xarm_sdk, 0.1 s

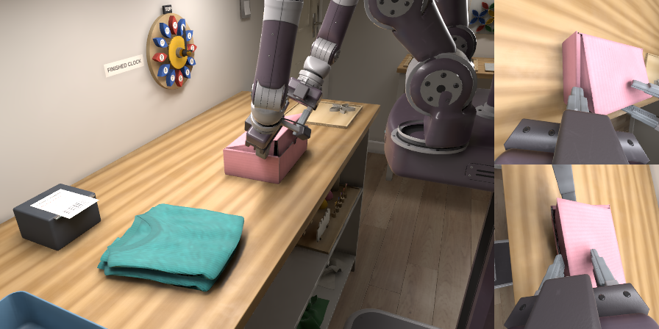R 418 -18 111, 30 48 -82, 94 2 35, 52. L 429 117 88, 30 -47 -83, -15 -88 45, 0. Base. Camera 46 940 492, 41 -80 -43, -89 -45 -3
right.set_servo_cartesian([418.5, -17.7, 111.2, 157.0, -26.4, 101.6])
right.set_gripper_position(472)
left.set_servo_cartesian([429.0, 117.0, 87.6, 151.5, -19.9, 0.6])
left.set_gripper_position(0)
base.move(0.0, 0.0, 0.0)

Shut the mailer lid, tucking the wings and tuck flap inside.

right.set_servo_cartesian([414.7, -17.4, 107.5, 158.3, -26.1, 101.6])
right.set_gripper_position(743)
left.set_servo_cartesian([428.2, 117.2, 84.1, 151.9, -19.6, 0.4])
left.set_gripper_position(4)
base.move(-0.1, 0.0, 0.0)
